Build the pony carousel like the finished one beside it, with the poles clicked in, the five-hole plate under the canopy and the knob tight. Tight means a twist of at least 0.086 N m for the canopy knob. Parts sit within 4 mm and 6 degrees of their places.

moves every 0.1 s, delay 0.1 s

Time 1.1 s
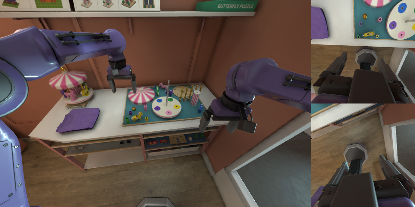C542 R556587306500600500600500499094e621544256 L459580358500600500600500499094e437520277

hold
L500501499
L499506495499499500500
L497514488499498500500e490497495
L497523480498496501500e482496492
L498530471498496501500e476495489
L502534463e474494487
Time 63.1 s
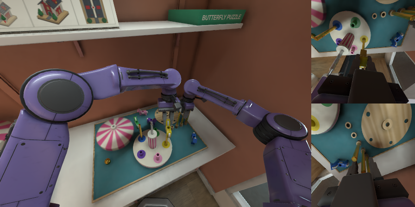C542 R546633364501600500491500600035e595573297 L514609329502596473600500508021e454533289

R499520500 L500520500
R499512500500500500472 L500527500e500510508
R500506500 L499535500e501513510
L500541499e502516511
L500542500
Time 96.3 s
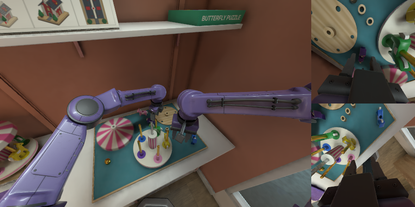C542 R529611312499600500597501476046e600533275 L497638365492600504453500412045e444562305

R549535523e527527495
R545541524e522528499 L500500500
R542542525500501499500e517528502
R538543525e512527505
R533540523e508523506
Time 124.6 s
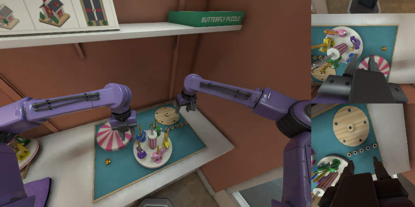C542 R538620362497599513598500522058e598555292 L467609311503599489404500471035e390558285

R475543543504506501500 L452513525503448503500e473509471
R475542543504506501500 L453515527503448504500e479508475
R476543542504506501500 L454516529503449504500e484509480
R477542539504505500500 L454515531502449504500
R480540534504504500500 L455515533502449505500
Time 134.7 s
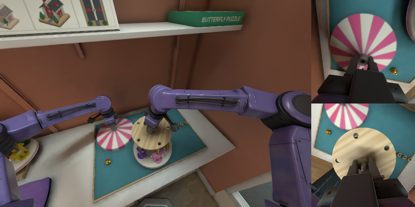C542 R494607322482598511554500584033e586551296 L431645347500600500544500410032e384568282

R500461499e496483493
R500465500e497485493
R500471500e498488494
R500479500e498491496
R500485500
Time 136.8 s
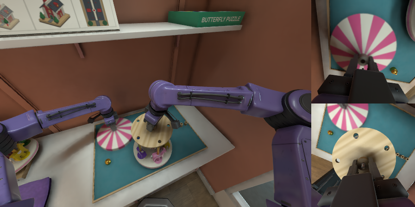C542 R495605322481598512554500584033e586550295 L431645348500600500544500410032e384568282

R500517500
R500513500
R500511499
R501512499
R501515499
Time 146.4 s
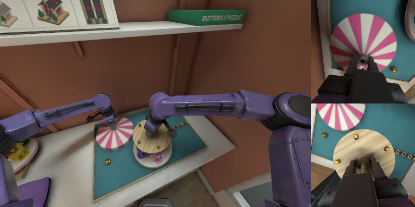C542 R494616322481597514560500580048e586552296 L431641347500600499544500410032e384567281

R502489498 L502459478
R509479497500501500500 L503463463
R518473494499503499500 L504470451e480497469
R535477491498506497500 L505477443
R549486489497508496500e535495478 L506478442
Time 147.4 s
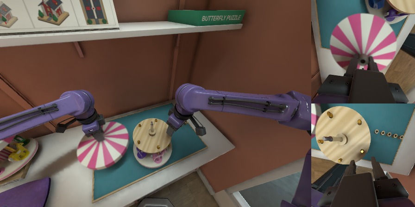C542 R522606319489599511572500570048e606549282 L435611312500600500544500410032e371562257

R559501516495511496500e524510478 L504442481
R558501522495511496500e518509483 L509440488
R557501527495510496500e513508488 L516442493
R552501529495509496500e507506494 L529448500
R546501530496509496500e503505499 L540456506
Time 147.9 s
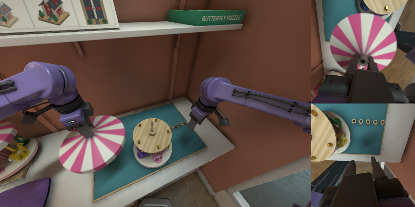C542 R549606327496600504582501557048e617553273 L438586304500600499544500410032e374552255

R532501523497507497500 L550469512500501500500
R520501515 L555479516
R509501507 L557489519e542473533
R503500502 L558495520e544480534
L558499521
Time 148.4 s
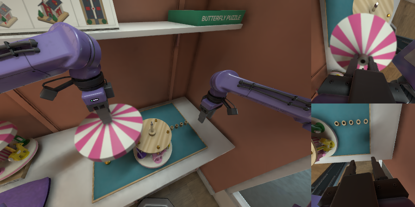C542 R562606336499600500587501549048e618555273 L459572309499600499543500410032e390534266

L557500521
L553500520
L547500517e541495522
L538501514501501499500
L529501511
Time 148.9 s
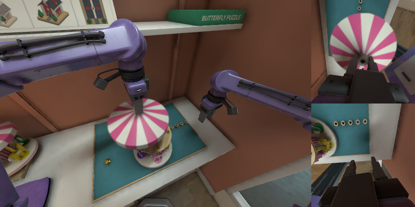C542 R562606336500600500587500549048e617555273 L484572319499600499543499410032e412527279

L522504509
L517506507
L511508504
L505508502
L501506500
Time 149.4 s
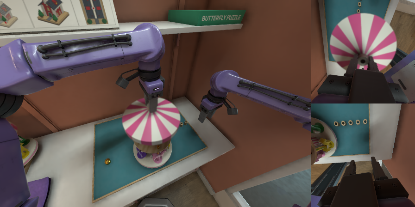C542 R562606336500600500587500549048e618555273 L495574323500600500542500409032e421528284

hold
hold
hold
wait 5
L500498498
hold
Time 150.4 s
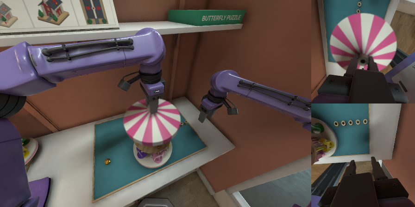C542 R562606336500600500587500549048e618555273 L495576323500600500542500409032e421528285

hold
L500499499
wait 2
L499503498500499501500
L499508497
L499514498500499501500
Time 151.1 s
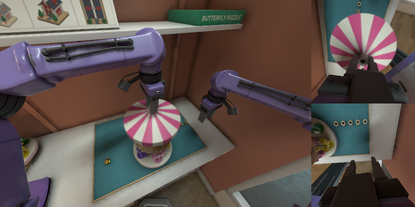C542 R562606336500600500587500549048e618555273 L495576322500600500542500409032e421528284

L499517499e497508506
L499518500
L500516499
L500515499
L500515499
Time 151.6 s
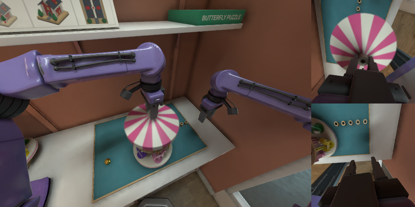C542 R562606336500600500587500549048e618555273 L495584322499600500543500410032e420531286

L500517499
L500518500
L500522500
L500524500e497511509
L500525499
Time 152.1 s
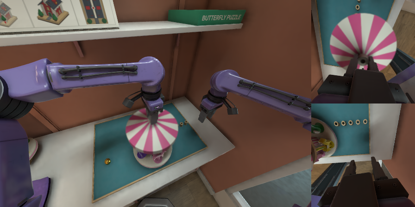C542 R562606336500600500587500549048e618555273 L495592322499600500543500410032e419533288

L499521499
L499516499
L500510499
hold
hold
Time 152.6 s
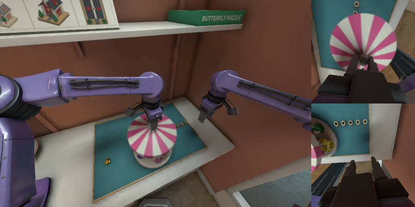C542 R562607336500600500587500549048e618555273 L495602322499600500543500410032e418538291

hold
L500502500499500500512
hold
hold
hold
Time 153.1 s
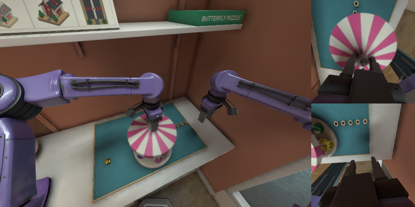C542 R562606336500600500587500549048e618555273 L495603322499600499543500410044e418538292

L500498500
L500494500
L499489499
L494484498501499500500
L488481496
L477486492500497500500e478497488
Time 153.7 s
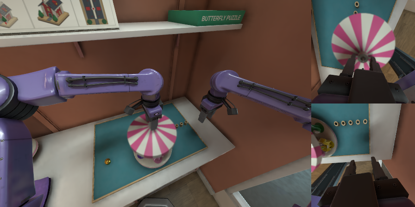C542 R562607336500600500587500549048e618555273 L494599321499600499544500410044e418536290

L467493489500497500509e469501486
L459499487500496500500e461504482
L456500486500496500500e460505478
L455501485499496500500e460508476
L455502485499496500500e460511475
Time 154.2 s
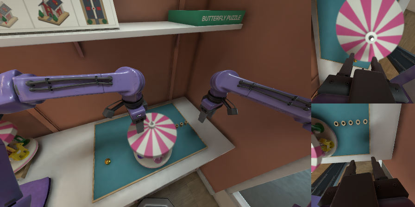C542 R562606336500600500587500549048e618555273 L478596316499600500548500412053e404536283

L455510486500495500500e460516475
L455521486500495501500e461522476
L455534486500496501500
L457543486499496501500
L459548487500496500500
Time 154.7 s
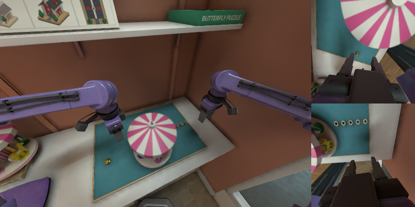C542 R562606336500600500587500549048e618555273 L457604309500600500554500416053e385545271

L460549487500496500500
L460550487500496500500
L461550487500496501500
L465551488500497501500
L472552490500497501500
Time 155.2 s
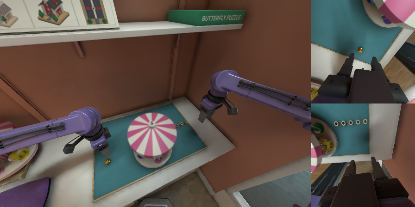C542 R562606336500600500587500549048e618555273 L439627303500600500560500420053e371564257

L482550494
L491545497
L497532499
L500519500
L500508500
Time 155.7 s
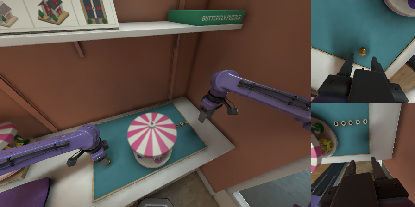C542 R562606336500600500587500549048e618555273 L433647301500600500561500421053e368574251

hold
hold
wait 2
L500505501
L499510501500501499500
L499517501
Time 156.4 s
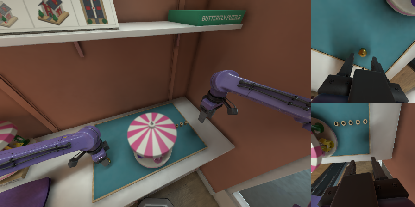C542 R562606336500600500587500549048e618555273 L433649301500600500561500421053e368574252

L499520500
L500521500e502504507
L500518500
L501512500
L500507500
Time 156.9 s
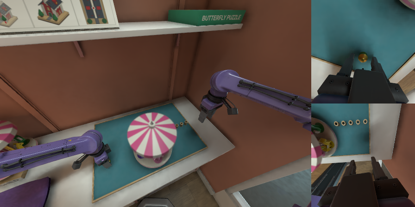C542 R562606336500600500587500549048e618555273 L432657301500600500561500420053e369575254

hold
hold
L500500500
L500500500500499500473
hold
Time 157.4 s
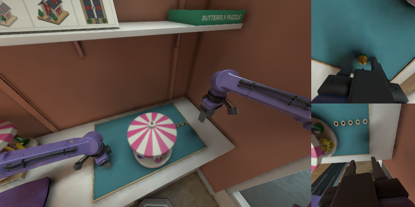C542 R562606336500600500587500549048e618555273 L432659301500600500561500420053e369575255

hold
hold
L500499500
L500496500500501500495
L500491500
L500478500
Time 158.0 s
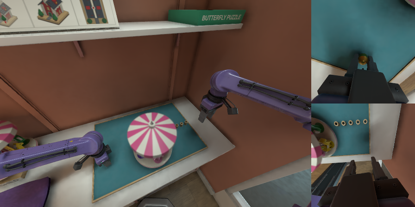C542 R562606336500600500587500549048e618555273 L432658301500600500561500421029e369575255

L500464500
L500451500
L501444500
L505441501500498501500
L510441503499496501500
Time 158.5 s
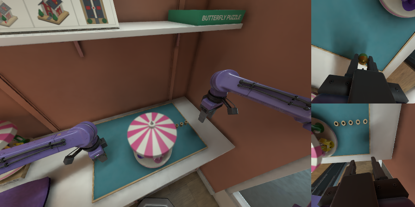C542 R562606336500600500587500549048e618555273 L433639302501600501561500420029e367574249

L520444506499492500500
L530447510499488500500e515460530
L539451512500485500500
L543454513500484500500
L544455514500484499500
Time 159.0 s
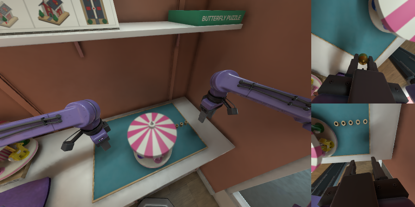C542 R562606336500600500587500549048e618555273 L444615305500600500573500431029e372560259

L544454514500483499500
L544454514500483499500e538457521
L544455514500483499500e540461518
L544456514500483499500e542464514
L544457514500483500500e545465511
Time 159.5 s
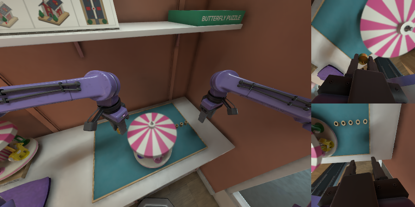C542 R562606336500600500587500549048e618555273 L464594312500600500588500453029e389539270

L547462515500482500500e549468510
L551469516501481500500e552472510
L552481516501481499500e552479511
L548491516501482499500e548486511
L536499512500486499500e536493509
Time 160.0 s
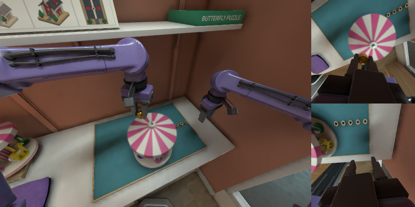C542 R562606336500600500587500549048e618555273 L486579319500600500598500481029e412524276

L523503508500490499500e523498507
L510505504
L503507502
L500506500
L500505500
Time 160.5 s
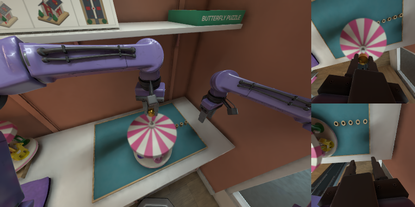C542 R562606336500600500587500549048e618555273 L495581322501600500600499492029e423523279

hold
hold
hold
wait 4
L499505499500500501500
L499512499
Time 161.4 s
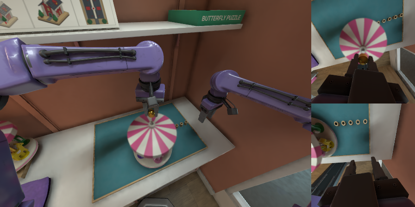C542 R562606336500600500587500549048e618555273 L495582322501600500600499492029e423523279

L499519499
L499522500
L499521500
L500518500e498506506
L500512500e498505505
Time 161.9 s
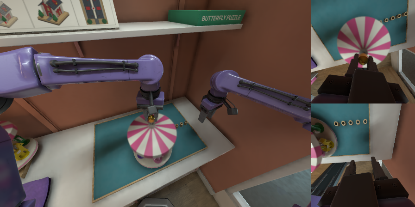C542 R562606336500600500587500549048e618555273 L495591322500600500600500492029e422524281

L500508500e499504504
L500506500e499502502
L500507500e500502502
L500508500e500502503
L500510500e500503503
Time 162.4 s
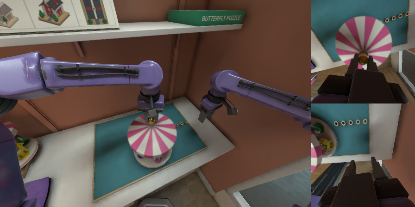C542 R562606336500600500587500549048e618555273 L495594322500600500600500492029e422526283

hold
hold
L499500500
hold
hold
L499500501500508500500
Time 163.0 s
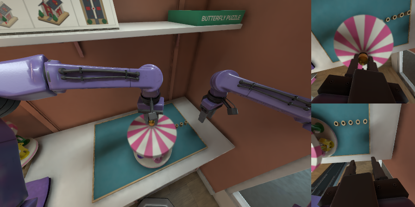C542 R562606336500600500587500549048e618555273 L495596322500600499600500492029e422527283

L499500501500518500500
L499500500500536500500e492514511
L499500500500550500500
L499500500500559500500e489524518
L499500500500561500500
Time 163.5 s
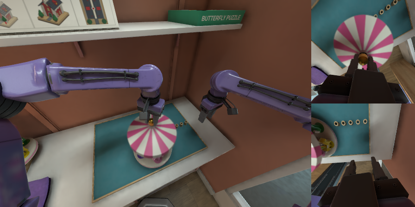C542 R562606336500600500587500549048e618555273 L495596322500600500589500455029e419531286

L500499500500561500500e492527517
L500499500500561500500
L500499500499561500500e495527515
L500499500499562500500
L500499500499562500500e497527514
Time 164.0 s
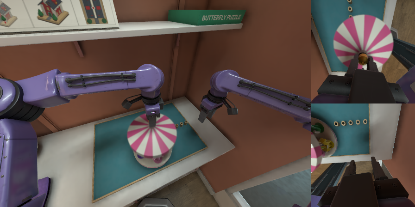C542 R562606336500600500587500549048e618555273 L495596322499600500512500401029e416542293

L500499500499562499500
L500499499499561499500e499528512
L500499499500561500500
L500499499500561500500
L500499499500562500500e503526509
